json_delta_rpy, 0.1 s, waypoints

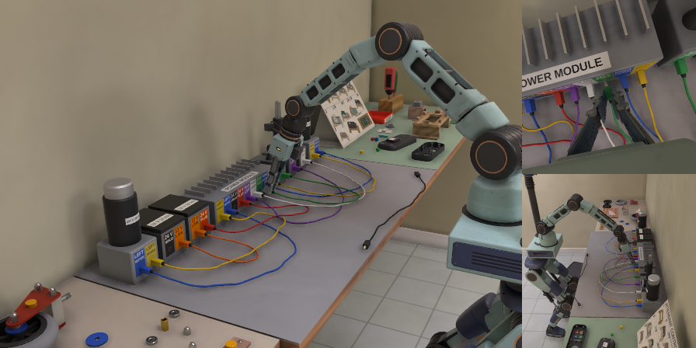R 699 -133 51, 38 0 -93, 2 -100 0, 12. Base. Camera -121 1290 661, 49 -81 -33, -86 -50 -3

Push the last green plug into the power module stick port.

{"arm": {"position": {"x": 9.9, "y": -1.1, "z": 2.0}, "rotation": {"roll": 0.0, "pitch": -0.1, "yaw": 0.4}, "grip": 0.00}, "base": {"forward": -0.3, "left": 0.6, "turn_left": 0.0}}
